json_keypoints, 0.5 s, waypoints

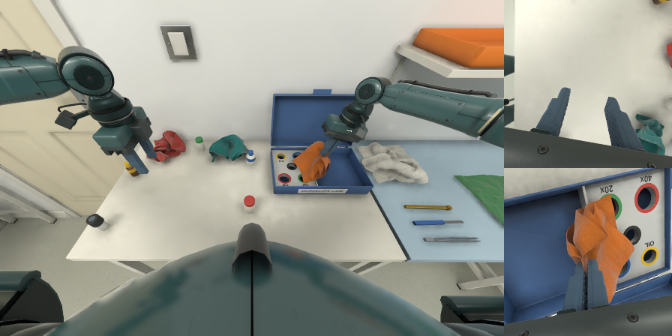R 526 -245 106, 0 24 -97, 0 97 24, 3. L 409 266 183, 0 0 -100, 100 0 0, 44. Base. Head 0 48. Camera 108 0 491, 67 0 -74, 0 -100 0
{"right": {"points": [526.5, -274.6, 222.3, 526.3, -256.3, 103.2, 526.4, -234.4, 108.7]}, "left": {"points": [408.6, 267.0, 302.9, 441.0, 266.3, 182.9, 376.5, 266.6, 182.8]}, "base": [0.0, 0.0, 0.000], "head": [0.000, 0.838]}

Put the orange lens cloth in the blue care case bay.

{"right": {"points": [527.2, -354.2, 174.4, 527.2, -313.3, 61.1, 527.4, -294.5, 69.8]}, "left": {"points": [408.6, 267.0, 303.0, 441.1, 266.3, 183.0, 376.6, 266.6, 182.9]}, "head": [-0.002, 0.836]}
